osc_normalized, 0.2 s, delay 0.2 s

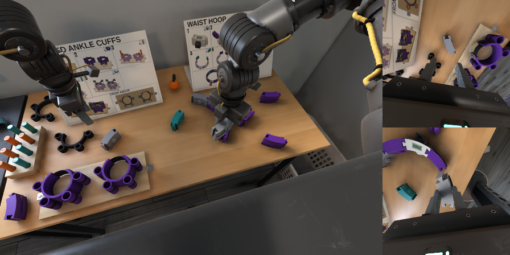R 400 -208 167, 0 0 -100, -87 -50 0, 28. L 542 210 186, 0 0 -100, -98 -17 0, 47. Head -16 58. Camera 117 -19 664, 51 -14 -85, -27 -96 0

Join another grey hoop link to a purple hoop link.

[-0.008, 0.011, -0.152, 0.000, 0.000, 0.016, 1.00, 0.000, 0.000, 0.000, 0.000, 0.000, 0.000, 0.14, 0.000, 0.000]
